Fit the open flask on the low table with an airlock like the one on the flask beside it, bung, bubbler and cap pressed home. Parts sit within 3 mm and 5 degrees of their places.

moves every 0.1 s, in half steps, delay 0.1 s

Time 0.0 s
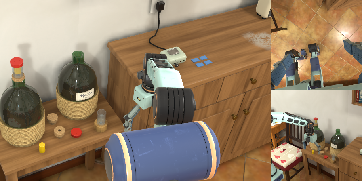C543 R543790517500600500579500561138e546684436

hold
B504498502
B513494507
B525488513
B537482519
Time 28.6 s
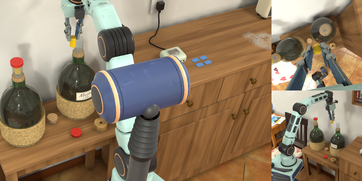C543 R471759601493599515591500542024e510697507

R517498567502504501500
R511508548
R505506525
R502502510
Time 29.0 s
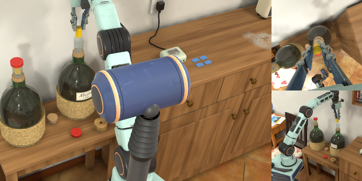C543 R475758613493599515592501539024e508707521

hold
hold
R500510500
R499520502
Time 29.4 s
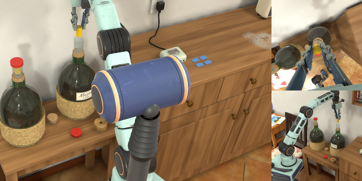C543 R475758614493598516592500539024e508708521

R499534502
R498546499
R498544499
R500532500
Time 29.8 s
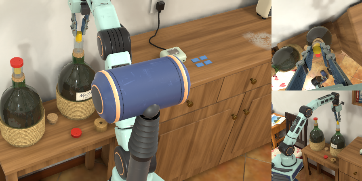C543 R475766614493599516592500539024e508707520

R502516501
R500504500
hold
hold
R500500500500500500512
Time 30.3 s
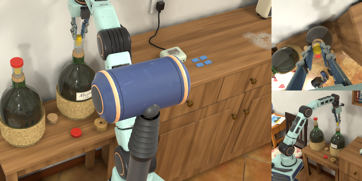C543 R475769614493598516592500539024e508706520

hold
hold
hold
hold
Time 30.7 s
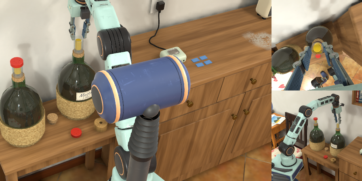C543 R475769614493598516592500539036e508706520

hold
R502490496
R505484491
R513496475
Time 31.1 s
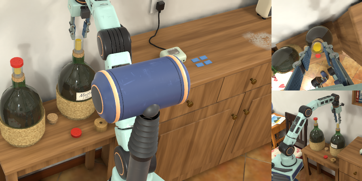C543 R475768614493598516592500539036e508706519

R521518455
R527540439
R527562431500500500540
R520578434
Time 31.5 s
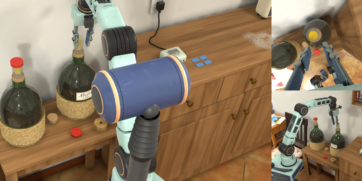C543 R479774603493598516592500539036e512698510

R515584440498500499500
R510592449
R507594456
R501598462
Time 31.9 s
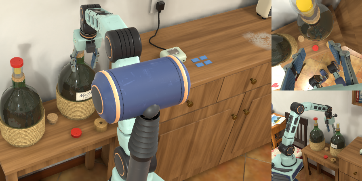C543 R482793590493598516592500539076e514692502

R497602467
R494602472
R492600476
R491600478
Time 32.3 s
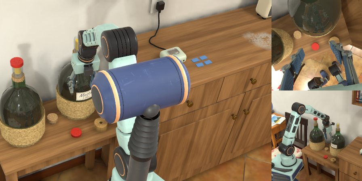C543 R481816584493599515592500539076e512695505

R491602478500502500500
R493602478
R493602478
R494596477
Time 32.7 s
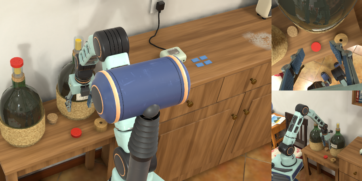C543 R479839579493599515592500539076e506702513

R498588474
R498566477
R500544482
R501520489
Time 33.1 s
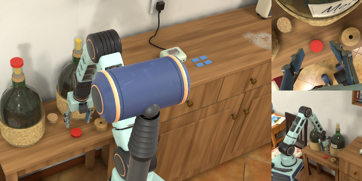C543 R479856574493599515592501539076e501710521

hold
R500500500
hold
R500504500501500498500
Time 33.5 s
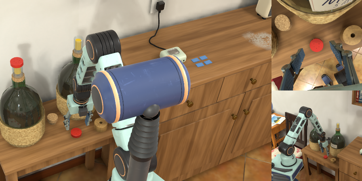C543 R479857573493599516592501539076e500711522

R497520501
R495538502
R494544504
R496542503
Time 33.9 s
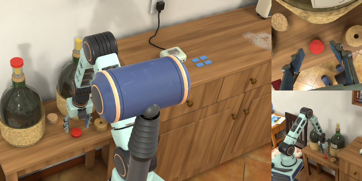C543 R478863573494599516592500539076e498715524

R498534504
R499524502
R500510500
hold
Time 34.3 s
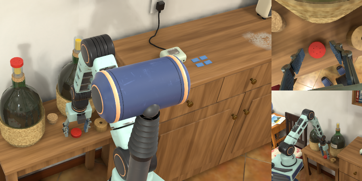C543 R478870574494599516592500539076e496720528

hold
R499500502500500500460
R500500500500500500460
R500500500500500500460
R500500500500500500466
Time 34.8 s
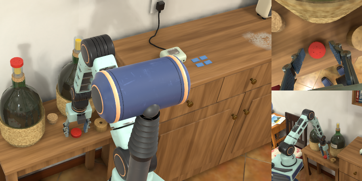C543 R478870574494599516592500539068e496721528

hold
hold
hold
hold
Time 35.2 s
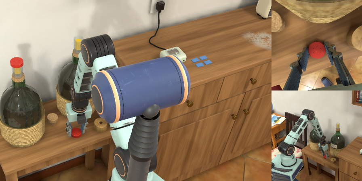C543 R478870574494599516592500539047e496721528

hold
hold
R500476500
R501450503
R499422506
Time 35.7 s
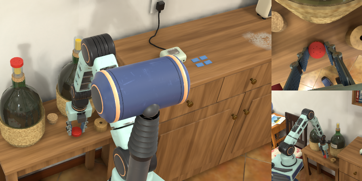C543 R478866574493598516592500539046e497719527

R499406511
R499396515
R500398518498502499500
R499398520
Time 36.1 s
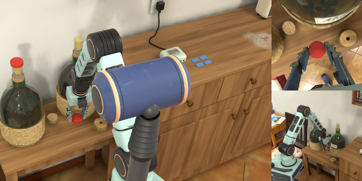C543 R478845576493598516592500538046e501707518

R499398520
R500398522
R502398523500502500500
R502398521
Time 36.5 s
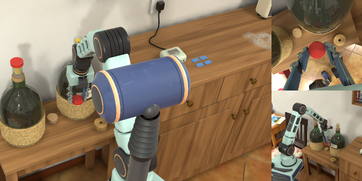C543 R478823581494599516593500538046e507698508

R502398519
R501398521
R502398521498502499500
R502400521
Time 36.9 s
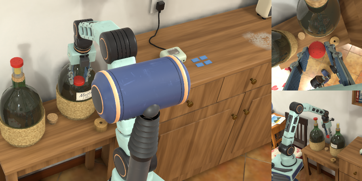C543 R478799585494599516593500537046e511693500

R501400525500502500500
R501400530
R500404536
R494414551500502500500
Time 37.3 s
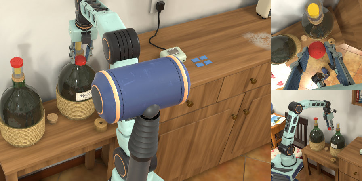C543 R479777591494599516593500536046e513691498

R489428564
R486452576
R483476581
R483496568
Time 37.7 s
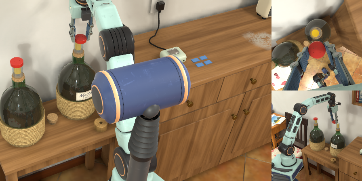C543 R477763605495599515594500535046e510698509

R486506549
R492506525
R497504510
hold
